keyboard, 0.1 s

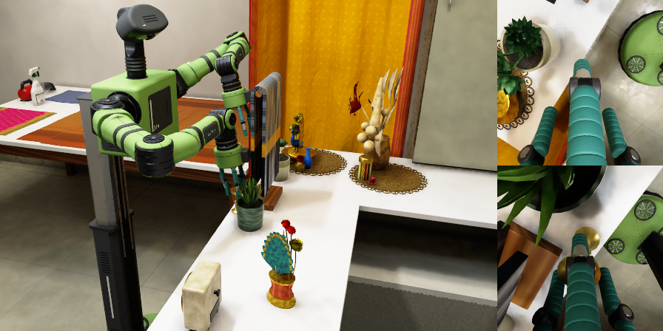R -35 624 1254, 17 98 -2, -70 10 -71, 39. L -15 521 1516, 25 96 -12, -74 11 -67, 56. Camera 694, 0 39 92, 100 0 0

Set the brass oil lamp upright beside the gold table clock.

R> a2 r7 x19
